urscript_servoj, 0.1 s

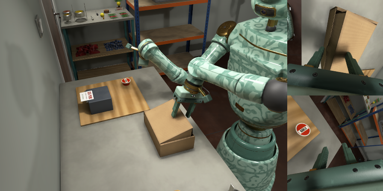R joints 60 -11 7 91 -16 -154 40, 526 -382 1029, -12 -79 -60, -38 -53 76, 39. L joints 114 20 -101 104 -124 93 -36, 515 38 962, 30 -2 -95, 95 -7 30, 58. Torso joints 261. Base. Camera 901 657 1575, -28 -76 -58, -93 37 -4
servoj([1.0458, -0.1947, 0.1304, 1.5906, -0.2832, -2.6805, 0.6910]) # right
rq_move(164) # right
servoj([1.9951, 0.3457, -1.7714, 1.8162, -2.1727, 1.6145, -0.6328]) # left
rq_move(120) # left
set_torso([0.261])
set_base([0.000, 0.000, 0.0000])

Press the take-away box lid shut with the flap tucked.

servoj([1.0450, -0.1881, 0.1265, 1.5820, -0.2926, -2.6697, 0.6896]) # right
servoj([1.9813, 0.3122, -1.7555, 1.6714, -1.9988, 1.6796, -0.8084]) # left
set_torso([0.262])
